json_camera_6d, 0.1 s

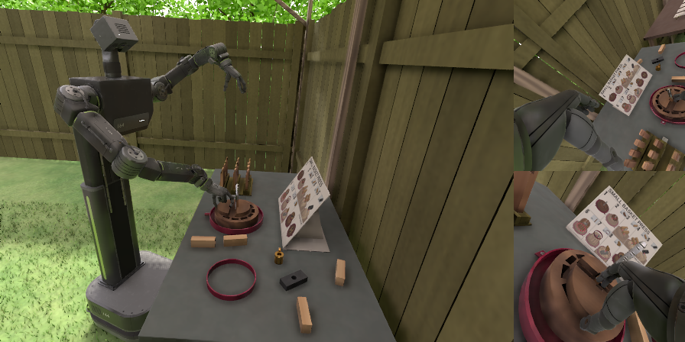R -156 157 1248, 16 91 37, 99 -14 -9, 61, tips 13 3 104, 20 77 105, 5 76 105, -8 33 52, -18 33 48. L -117 -405 1332, -5 92 39, -92 -20 33, 81, tips 13 10 103, 18 -89 104, 3 -90 105, -11 -90 102, -24 -88 86. Base. Camera 715, 5 -92 -39
{"right": {"position": [-0.156, 0.157, 1.248], "rotation": [0.028, -0.381, 0.924, 0.987, -0.136, -0.086], "gripper": 0.061, "thumb": [0.013, 0.003, 0.104], "index": [0.020, 0.077, 0.105], "middle": [0.005, 0.076, 0.105], "ring": [-0.008, 0.033, 0.052], "little": [-0.018, 0.033, 0.048]}, "left": {"position": [-0.117, -0.405, 1.332], "rotation": [-0.385, 0.341, -0.858, -0.922, -0.197, 0.335], "gripper": 0.081, "thumb": [0.013, 0.010, 0.103], "index": [0.018, -0.089, 0.104], "middle": [0.003, -0.090, 0.105], "ring": [-0.011, -0.090, 0.102], "little": [-0.024, -0.088, 0.086]}, "base": [0.000, 0.000, 0.000]}

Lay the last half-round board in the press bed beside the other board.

{"right": {"position": [-0.158, 0.153, 1.246], "rotation": [0.030, -0.384, 0.923, 0.948, -0.283, -0.149], "gripper": 0.051, "thumb": [0.013, 0.009, 0.104], "index": [0.020, 0.073, 0.105], "middle": [0.005, 0.072, 0.105], "ring": [-0.009, 0.034, 0.054], "little": [-0.018, 0.033, 0.049]}, "left": {"position": [-0.117, -0.405, 1.332], "rotation": [-0.384, 0.342, -0.858, -0.922, -0.196, 0.335], "gripper": 0.081, "thumb": [0.013, 0.010, 0.103], "index": [0.018, -0.089, 0.104], "middle": [0.003, -0.090, 0.105], "ring": [-0.011, -0.090, 0.102], "little": [-0.024, -0.088, 0.086]}, "base": [0.000, 0.000, 0.000]}
